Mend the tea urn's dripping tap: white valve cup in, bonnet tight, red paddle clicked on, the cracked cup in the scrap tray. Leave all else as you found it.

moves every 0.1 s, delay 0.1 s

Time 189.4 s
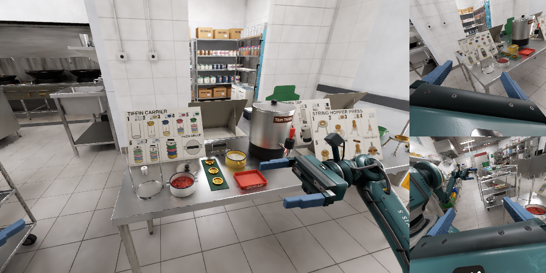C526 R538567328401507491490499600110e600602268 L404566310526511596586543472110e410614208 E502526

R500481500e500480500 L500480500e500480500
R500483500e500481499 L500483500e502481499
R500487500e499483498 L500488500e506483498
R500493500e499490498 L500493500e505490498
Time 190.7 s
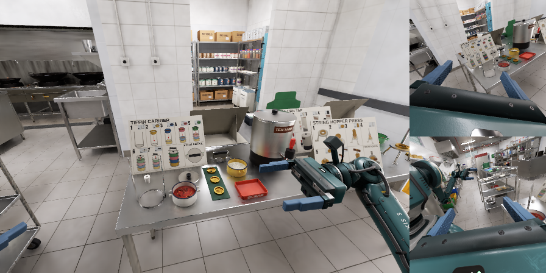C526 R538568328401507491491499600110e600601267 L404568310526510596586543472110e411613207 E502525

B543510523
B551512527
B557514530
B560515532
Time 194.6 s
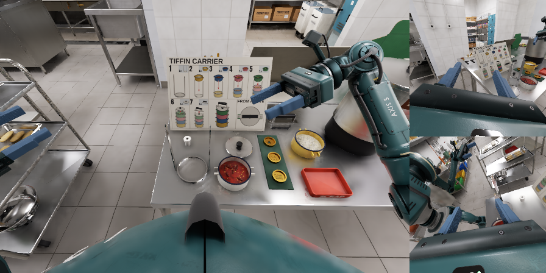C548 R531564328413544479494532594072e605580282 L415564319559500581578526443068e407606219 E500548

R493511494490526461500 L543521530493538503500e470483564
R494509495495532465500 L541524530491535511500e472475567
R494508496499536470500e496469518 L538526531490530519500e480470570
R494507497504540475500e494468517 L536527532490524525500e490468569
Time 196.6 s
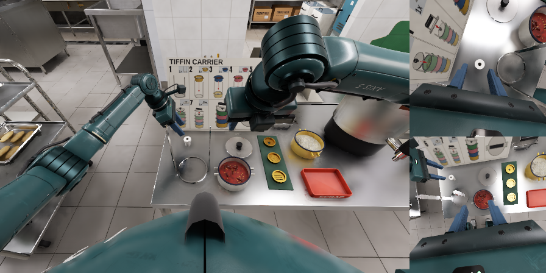C548 R523572324496590542600500508046e598540301 L482621366542591503508500400046e423582298 E500548

hold
L503506499500500500497
L506513498500500500497
L509521497
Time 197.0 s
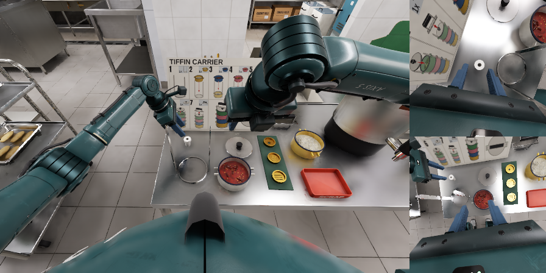C548 R523572324496590542600500508046e598540301 L483623366542591503508500400043e424582298 E500548

L510526496
L507524497
L502517499
L500508500
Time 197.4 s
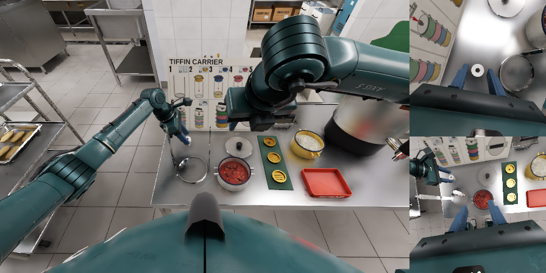C548 R523572324496590542600500508046e598540301 L486633364542590503508500400043e427586296 E500548

L500503500
hold
hold
L500499500500500500481
hold
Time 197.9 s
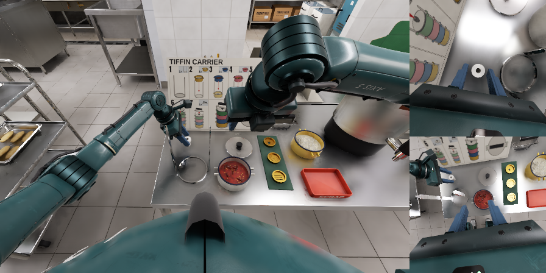C548 R523572324496590542600500508046e598539301 L486634364542590503508500400043e427587295 E500548

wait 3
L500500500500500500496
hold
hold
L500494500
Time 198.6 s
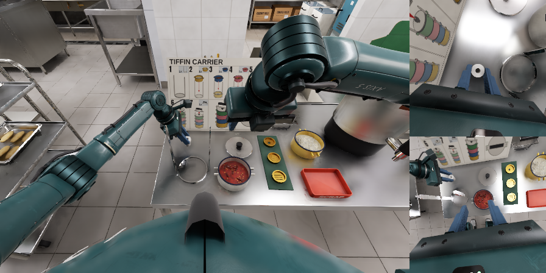C548 R523572324496590542600500508046e598539301 L486634364542590503508500400028e427586296 E500548

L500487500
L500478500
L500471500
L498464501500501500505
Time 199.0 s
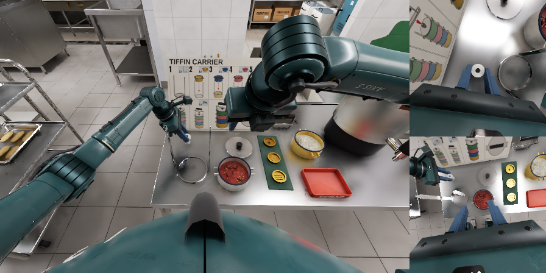C548 R523572324496590542600500508046e598539301 L486630364542591503508500400028e426585296 E500548

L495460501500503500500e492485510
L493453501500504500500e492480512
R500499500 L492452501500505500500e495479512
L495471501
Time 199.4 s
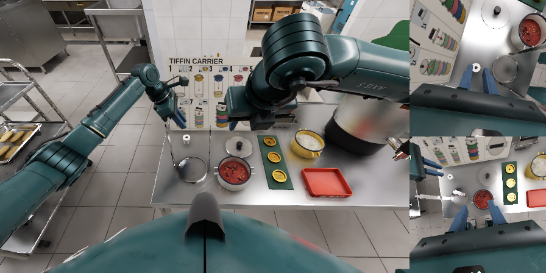C548 R523572324496591542600500508046e598539301 L484610365542591502504500400023e423578300 E500548

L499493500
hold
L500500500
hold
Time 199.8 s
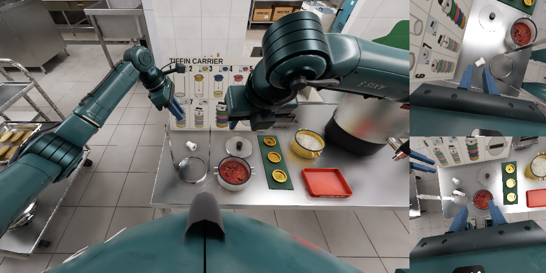C548 R523571324496590542600500508046e598539301 L482603365542591501502500400023e422575302 E500548

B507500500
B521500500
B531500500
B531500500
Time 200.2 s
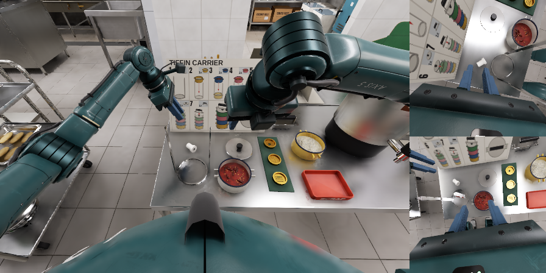C548 R523571324496590543600500508046e598539303 L482602365542591502502501400023e422575303 E500548

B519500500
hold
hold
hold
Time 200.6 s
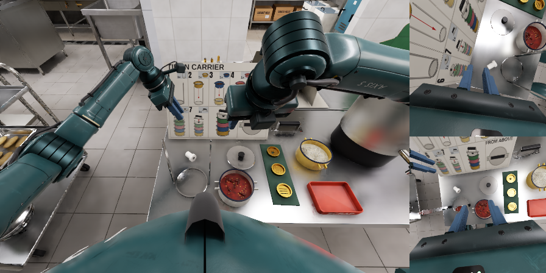C548 R523571324496591542600500508046e598539301 L482603365542591501502500400023e422575301 E500548

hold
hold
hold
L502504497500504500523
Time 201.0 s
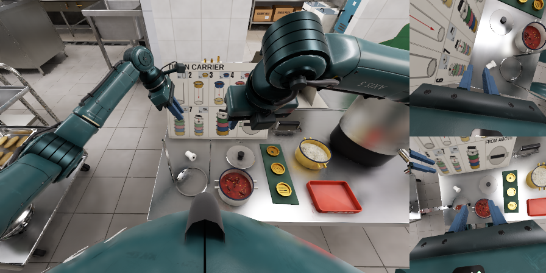C548 R523571324496590542600500508046e598539301 L482603365542591501502500400023e422575302 E500548

L503510493500509500500
L506518487500517501500
L509526481500524501500
L511532477500529501500
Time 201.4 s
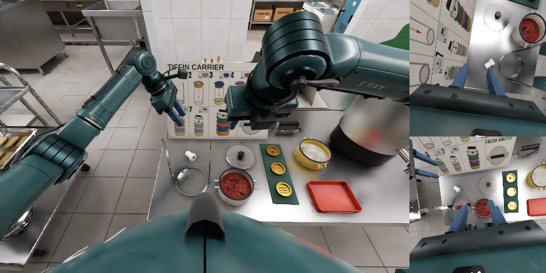C548 R523571324496590542600500508046e598539301 L484607362541591495487501401046e423576301 E500548

L511534475500531501500
L510532477501530501500
L508528480501527501500
L506520485500519501500
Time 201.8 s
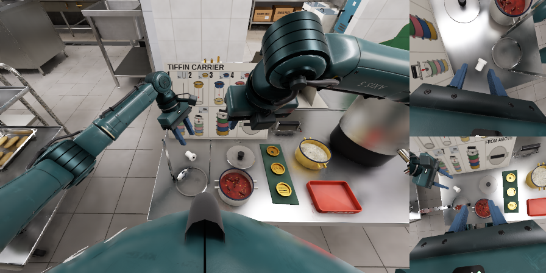C548 R523571324496590542600500508046e598539301 L488622351533592478445501417046e428580300 E500548

L503512491500512501500
L501505496500506500500
hold
L500500500
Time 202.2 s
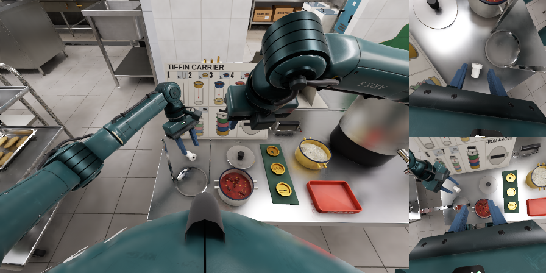C548 R523571324496590542600500508046e598539301 L490628347527592472428500430046e431581300 E500548

hold
L500501500500500500495
L501504500
L502508499500501500500
L503514497500502500500
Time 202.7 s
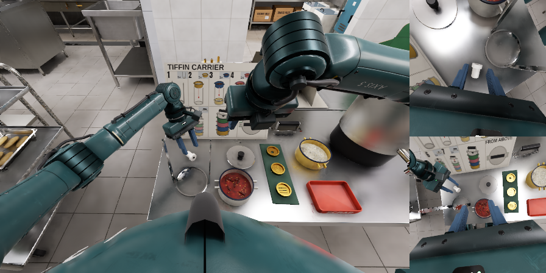C548 R523571324496590542600500508046e598539301 L490628347527592472428500430041e431581300 E500548

L503518496500502500500
L502519497500502500500
L501517499
L500514500
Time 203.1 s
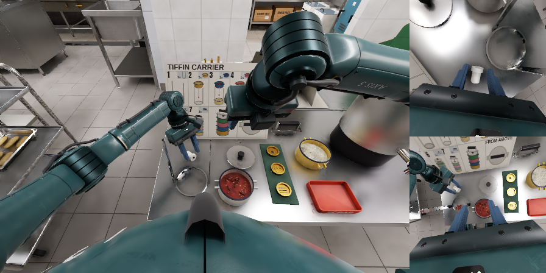C548 R523571324496590542600500508046e598539301 L492636345526592471426500433041e433583299 E500548

L500510500
L500505500
hold
hold
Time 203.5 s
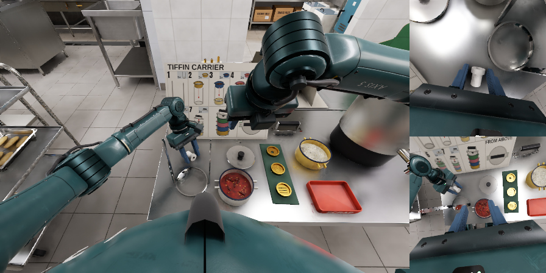C548 R523571324496590542600500508046e598539301 L492640345526592471426500433041e435584299 E500548

L500500500500500500481
hold
hold
hold
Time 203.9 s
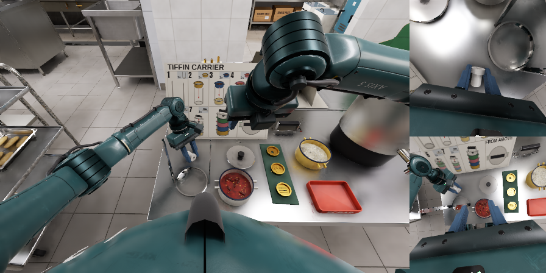C548 R523571324496590542600500508046e598539301 L492640345526592471426500433028e435584299 E500548

hold
L500500500500500500493
L500500500500500500504
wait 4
L500494501
L499487501
L498478502
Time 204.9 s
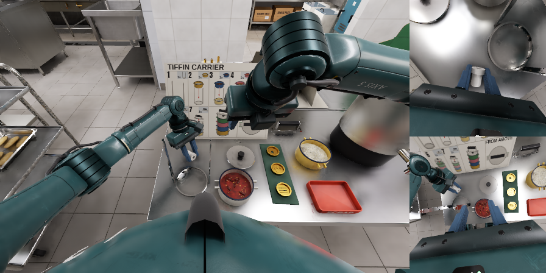C548 R523571324496590542600500508046e598539301 L492638346526592471426500433028e434584299 E500548

L498471502e491489506
L497464502
L496460502
L494454503
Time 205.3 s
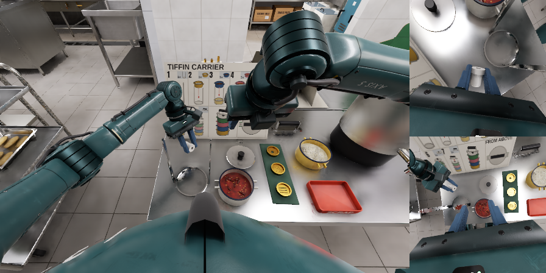C548 R523571324496590542600500508046e598539301 L490624346526592471426500433028e431580301 E500548

L494447503e488473511
L493443503e482460514
L492442502500500499500e481453514
L492442500e481451510
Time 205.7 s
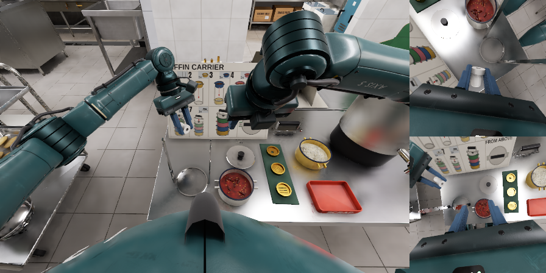C548 R523571324496590542600500508046e598539301 L487601348526592471426500433028e425568306 E500548

L490443497e482453506
L485449487e476459499
L480456476e468468491
L479469470e465475486
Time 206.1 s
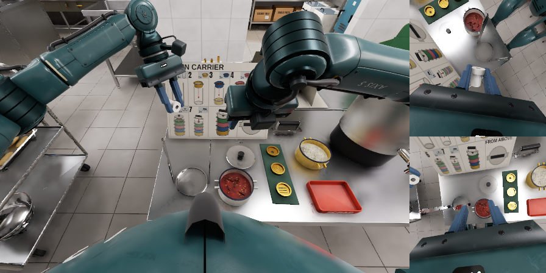C548 R523571324496590542600500508046e598539301 L482580345526592472426500433028e416548308 E500548

L481483469e469486485
L486492477
L492497486
L496500493
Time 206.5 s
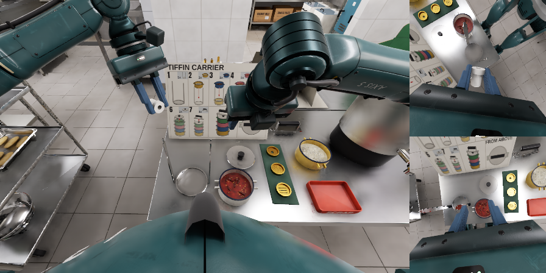C548 R523571324496590542600500508046e598539302 L474570332526592471426500433028e403541302 E500548

hold
hold
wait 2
B499498500
B499495500
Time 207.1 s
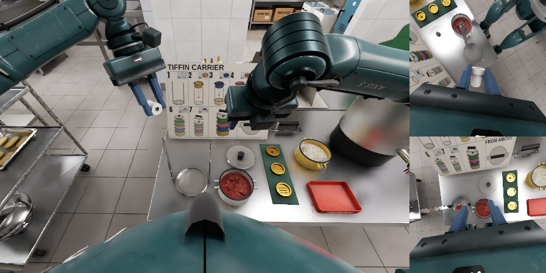C548 R523571324496590542600500508046e598539301 L473570331526592471426500433028e401541301 E500548

B499493500
B499491500
B499489500
B499486500
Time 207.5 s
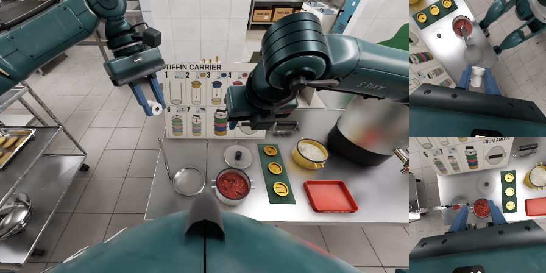C548 R523571324496590542600500508046e598539301 L473571331526592471426500433028e401541301 E500548

B498484500
B498482500
B498480500
B497478500
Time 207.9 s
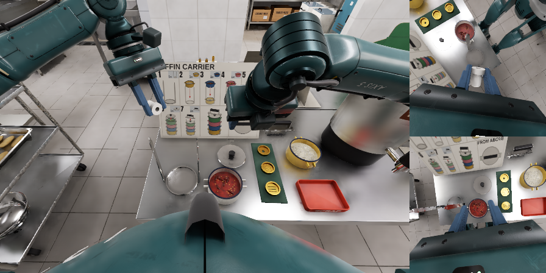C548 R523571324496590542600500508046e598539301 L473570331526592471426500433028e401541301 E500548

B497477500
B497475500
B497473500
B497471500
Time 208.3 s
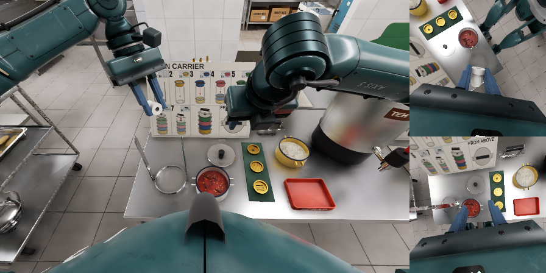C548 R523571324496590542600500508046e598539302 L473570331526592471426500433028e401541301 E500548

B496469500
B496468500
B496467500
B496466500
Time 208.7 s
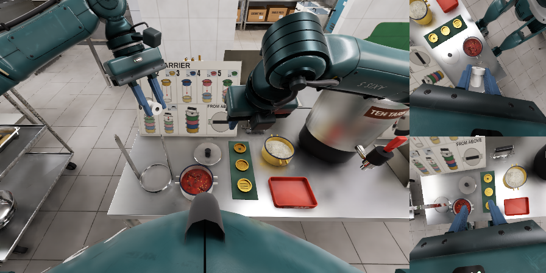C548 R523571324496590542600500508046e598539302 L473570331526592471426500433028e401541301 E500548

B496465500
B496464500
B496463500
B495462500
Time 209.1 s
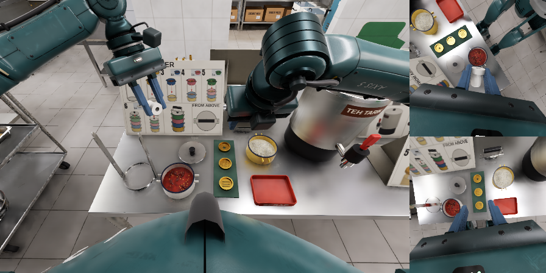C548 R523571324496590542600500508046e598539301 L473570331526592471426500433028e401541301 E500548

B495461500
B495461500
B496461500
B496461500
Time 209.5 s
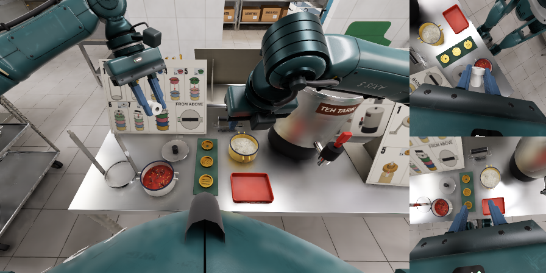C548 R523571324496590542600500508046e598539302 L473570331526592471426500433028e401541301 E500548

B495461500
B495461500
B496461500
B496461500
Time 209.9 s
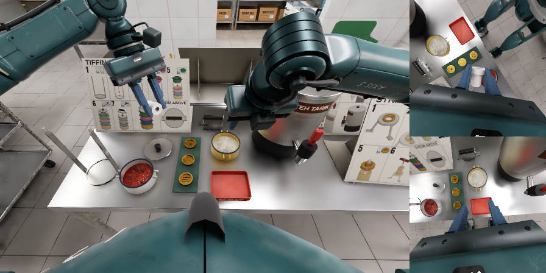C548 R523571324496590542600500508046e600539301 L473571331526592471426500433028e403541301 E500548

B495462500
B495463500
B496464500
B496464500
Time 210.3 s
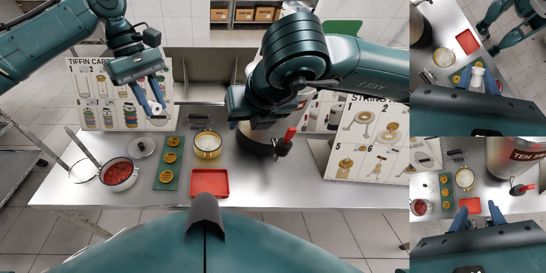C548 R523571324496590542600500508046e598539302 L473570331526592471426500433028e401541301 E500548

B496465500
B496466500
B496468500
B496469500
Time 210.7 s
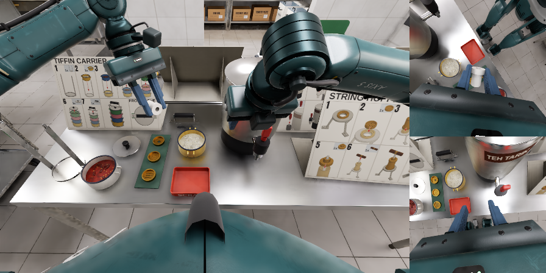C548 R523571324496590542600500508046e598539302 L473570331526592471426500433028e401541301 E500548

B497471500
B497473500
B497474500
B497475500
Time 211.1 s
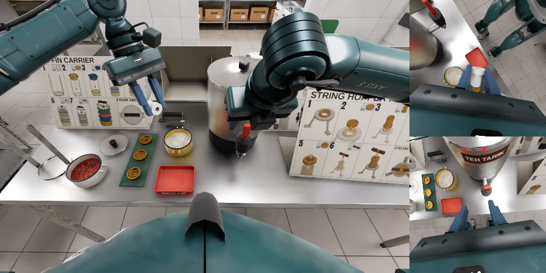C548 R523571324496590542600500508046e600539301 L473570331526592471426500433028e403541301 E500548

B497477500
B498480500
B498482500
B498484500
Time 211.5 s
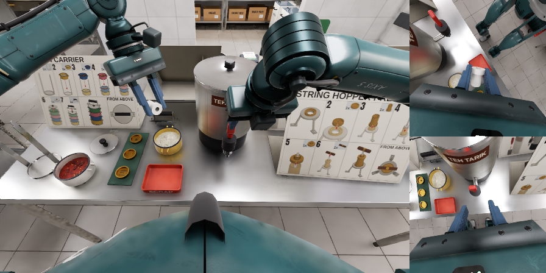C548 R523571324496590542600500508046e598539302 L473570331526592471426500433028e401541301 E500548

B498486500
B499488500
B499490500
B499492500
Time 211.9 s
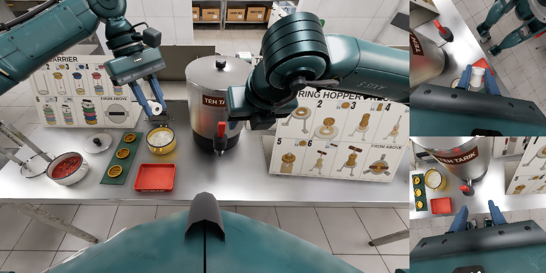C548 R523571324496590542600500508046e598539302 L473570331526592471426500433028e401541301 E500548

B499495500
B500497500
hold
hold
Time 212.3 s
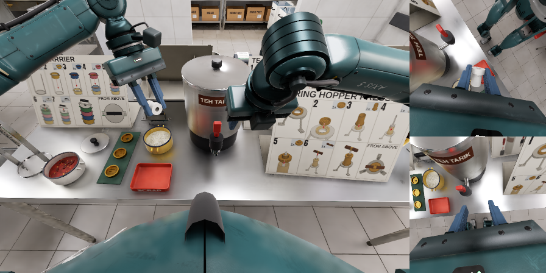C548 R523571324496590542600500508046e598539302 L473570331526592471426500433028e401541301 E500548

hold
L502505498
L504513497
L507524495
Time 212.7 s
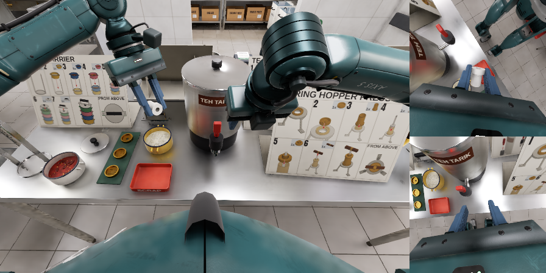C548 R523571324496590542600500508046e598539302 L473571331526592471426500433028e401542301 E500548

L511534493500499500500
L514544490
L516551489500499500500
L517554488
